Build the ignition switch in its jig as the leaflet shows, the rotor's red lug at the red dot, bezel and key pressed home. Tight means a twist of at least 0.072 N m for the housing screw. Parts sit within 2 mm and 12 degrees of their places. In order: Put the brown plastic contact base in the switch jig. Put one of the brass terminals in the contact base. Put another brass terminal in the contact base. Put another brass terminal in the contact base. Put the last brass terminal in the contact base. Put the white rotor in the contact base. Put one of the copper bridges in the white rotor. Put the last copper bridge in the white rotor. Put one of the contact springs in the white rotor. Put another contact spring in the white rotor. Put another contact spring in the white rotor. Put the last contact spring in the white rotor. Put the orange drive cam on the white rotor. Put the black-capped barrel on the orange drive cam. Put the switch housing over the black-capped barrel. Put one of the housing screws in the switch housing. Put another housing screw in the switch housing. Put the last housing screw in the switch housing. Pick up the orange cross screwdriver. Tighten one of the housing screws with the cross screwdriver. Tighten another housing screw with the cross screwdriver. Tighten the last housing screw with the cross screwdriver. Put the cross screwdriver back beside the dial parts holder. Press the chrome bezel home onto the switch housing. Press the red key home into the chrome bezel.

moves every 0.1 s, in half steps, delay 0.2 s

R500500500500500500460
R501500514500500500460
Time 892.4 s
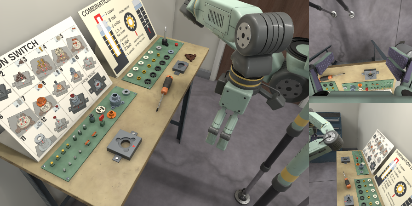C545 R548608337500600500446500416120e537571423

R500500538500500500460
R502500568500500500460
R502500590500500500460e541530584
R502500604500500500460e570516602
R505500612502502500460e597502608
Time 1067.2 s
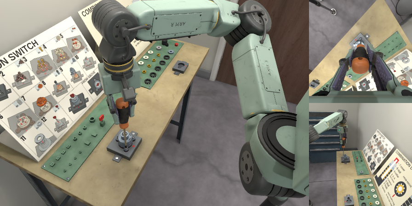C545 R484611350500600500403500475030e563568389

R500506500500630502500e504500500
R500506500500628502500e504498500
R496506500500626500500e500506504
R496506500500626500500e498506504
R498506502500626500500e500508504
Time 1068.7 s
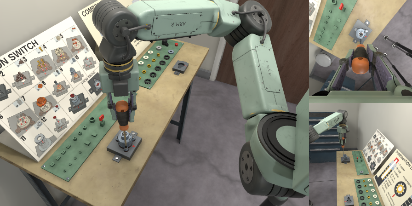C545 R483611349499600499600501505030e563568390

hold
R502506502500506500500
hold
hold
R502498502500496500500
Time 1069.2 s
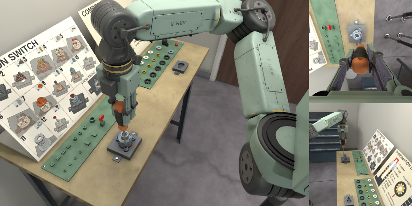C545 R483612349500600500588500452030e563565388

R500492502500486498500
R498490498502450498500
R500494498502412500500
R500500500500388500500
R502500500500380500500e477548519
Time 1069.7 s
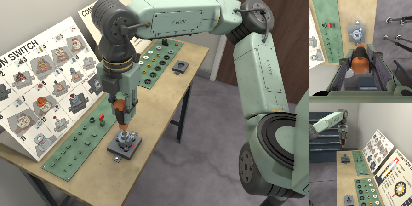C545 R483610350500600500594500465030e563567389

R502500500500378500500e483528509
R500500500500378500500e496508502
R500500500500376500500e502496498
R500500500500374500500e500500500
R500500500500376500500e498504502
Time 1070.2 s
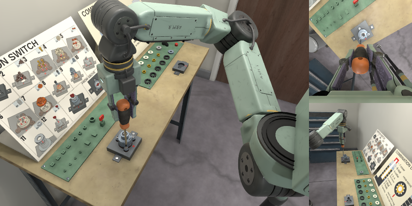C545 R484610349500600500578500563030e558576393

R500500500500376500500e500500500
R500500500500380500500e502498500
R500498500500376500500e500504502
R500498500500378500500e502498500
R500500502500378500500e504496500
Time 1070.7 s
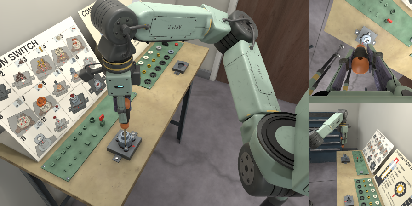C545 R484610349500600500479500598030e558576393

R500500502500376500500e500504502
R500500500500376500500e500504502
R500500500500374500500e502498500
R500498498502376500500e500498500
R500500500500376500500e498506502
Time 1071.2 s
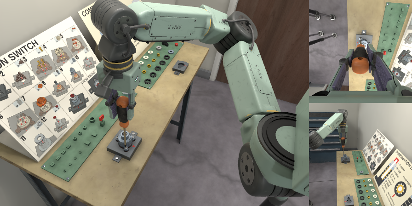C545 R484610350500600500403500526030e558577393

R500500500500380500500e502500500
R500500502500378500500e504498500
R500500500500386500500e500500500
R500508500500424500500
R500514500500476500500
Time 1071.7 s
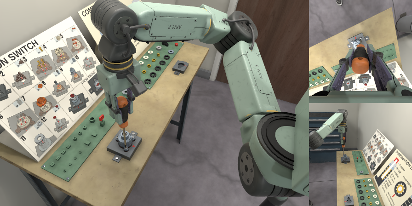C545 R484610350500600500440500420030e558577393

R500512500500542500500
R500506498500592500500
R500506498500618500500
R500508498500626500500e523460485
R500508498500624500500e512482493
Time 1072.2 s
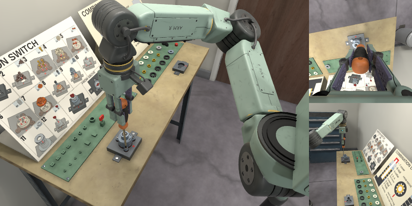C545 R484612350500600500434500425030e560574392

R500506502498626500500e504500500
R502508502498624502500e504502500
R500508498500628502500e502504502
R498506500500626500500e500500500
R498506500500626500500e498506502
